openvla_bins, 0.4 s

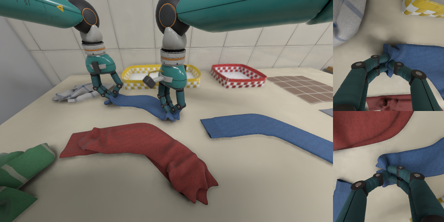R 16 -7 370, 0 77 64, -64 -49 59, 0, tips 0 -6 143, 12 6 145, -12 6 144. L -217 -67 443, 0 76 65, 100 -6 7, 0, tips 0 6 143, 12 -7 145, -12 -7 145. Base. Head 0 40. Camera 1048, 0 -77 -64

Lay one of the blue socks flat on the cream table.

130 108 110 128 128 128 1 128 128 128 128 128 128 128 128 128 130 109 108 128 129 127 0 128 128 128 128 128 128 128 128 128 128 128 128 128 128
